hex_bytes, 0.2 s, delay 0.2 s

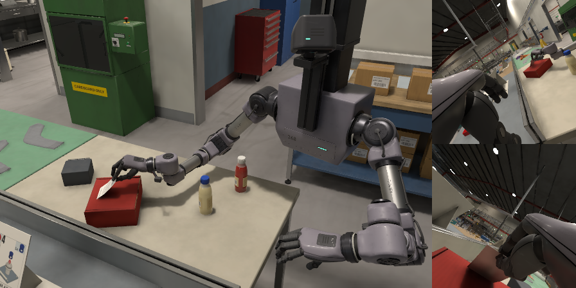R -408 811 1181, -77 63 -10, -63 -77 -5, 0, tips 15 40 123, 21 49 125, 5 49 124, -12 43 55, -28 41 51. L 193 679 642, -39 89 24, 85 44 -30, 66, tips 15 -6 124, 24 -87 126, 5 -87 125, -14 -87 122, -36 -87 109. Base. Camera 966, 0 49 87, 100 1 0

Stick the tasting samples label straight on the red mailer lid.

7F875983F92C7FE806FFF800800800800800800800800800800800800800800800800800800800800800500800800800800800800800800800800800800800800800800800800
